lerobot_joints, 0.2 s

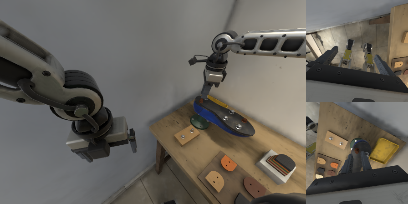R joints 121 59 -124 98 -76 81 153, 448 -325 195, 0 0 -100, 88 -48 0, 24. L joints 153 2 -139 133 -37 33 -111, 271 68 182, 0 0 -100, 0 -100 0, 110. Torso joints 412. Base. Camera 121 -17 492, 72 -16 -67, -21 -98 0
{"right_j1.pos": 120.8, "right_j2.pos": 58.6, "right_j3.pos": -123.8, "right_j4.pos": 98.3, "right_j5.pos": -75.6, "right_j6.pos": 81.4, "right_j7.pos": 152.6, "right_grip.pos": 22, "left_j1.pos": 153.0, "left_j2.pos": 2.5, "left_j3.pos": -139.3, "left_j4.pos": 133.0, "left_j5.pos": -36.9, "left_j6.pos": 32.8, "left_j7.pos": -110.9, "left_grip.pos": 100, "t1.pos": 412.1, "forward.pos": 0.0, "left.pos": 0.0, "turn_left.pos": 0.0}

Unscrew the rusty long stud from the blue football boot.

{"right_j1.pos": 119.1, "right_j2.pos": 58.5, "right_j3.pos": -124.5, "right_j4.pos": 98.7, "right_j5.pos": -76.6, "right_j6.pos": 79.2, "right_j7.pos": 160.0, "right_grip.pos": 22, "left_j1.pos": 153.0, "left_j2.pos": 2.5, "left_j3.pos": -139.3, "left_j4.pos": 133.0, "left_j5.pos": -36.9, "left_j6.pos": 32.8, "left_j7.pos": -110.9, "left_grip.pos": 100, "t1.pos": 412.1, "forward.pos": 0.0, "left.pos": 0.0, "turn_left.pos": 0.0}
